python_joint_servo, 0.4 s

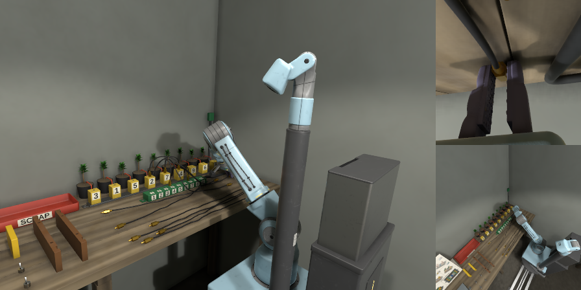R joints -8 45 -50 91 -1 45 39, 578 -304 17, 4 -50 -86, 100 9 0, 13. Torso joints 327. Base. Camera -342 725 510, 68 -69 -23, -70 -71 5
arm.servo_j([-0.140, 0.783, -0.865, 1.589, -0.013, 0.790, 0.681])
arm.gripper.move(0.013)
torso.move(0.327)
base.move(0.000, 0.000, 0.000)

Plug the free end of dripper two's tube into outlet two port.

arm.servo_j([-0.190, 0.592, -0.904, 1.586, -0.077, 0.977, 0.631])
arm.gripper.move(0.000)
